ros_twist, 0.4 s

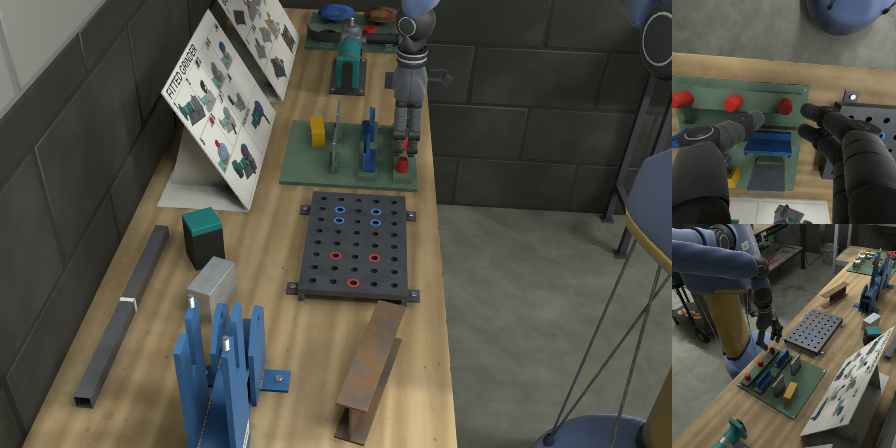R 432 -554 90, 0 0 -100, 33 95 0, 46, tips 0 -38 176, 15 31 178, -15 30 177. Camera 957 667 868, -24 -76 -61, -96 28 3

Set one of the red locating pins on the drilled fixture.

twist: {linear: {x: 0.001, y: 0.001, z: -0.026}, angular: {x: 0.00, y: 0.00, z: 0.00}}
gripper: {position: 0.046}
thumb: {thumb_x: 0.000, thumb_y: -0.003, thumb_z: 0.002}
index: {index_x: 0.000, index_y: 0.010, index_z: 0.002}
middle: {middle_x: 0.000, middle_y: 0.011, middle_z: 0.003}
